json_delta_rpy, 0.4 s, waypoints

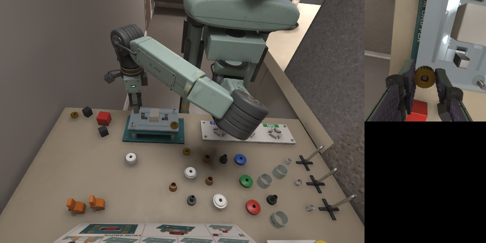R 349 -355 94, 0 0 -100, 98 18 0, 26. Base. Camera 862 -238 571, -68 8 -73, 2 100 9

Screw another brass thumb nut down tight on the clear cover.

{"arm": {"position": {"x": -0.1, "y": 0.0, "z": -0.1}, "rotation": {"roll": -0.3, "pitch": -0.1, "yaw": -10.7}, "grip": 0.15}}
